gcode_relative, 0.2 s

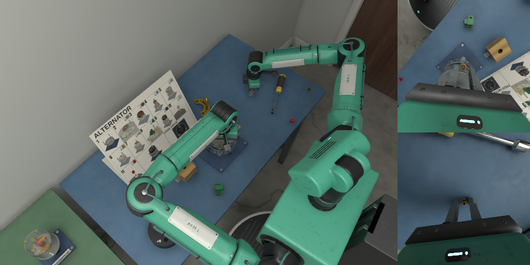R 523 -496 18, 0 0 -100, -62 79 0, 26. L 440 -94 188, 1 0 -100, 84 54 1, 26. Camera 146 429 1306, 30 -40 -87, -82 -58 -2

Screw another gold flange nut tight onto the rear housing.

T1 G91 G1 X-0.3 Y0.1 Z-2.4 A0.0 B0.1 C0.5 S0.0
T2 G91 G1 X-12.5 Y21.4 Z-2.5 A0.2 B-0.1 C11.1 S26.0
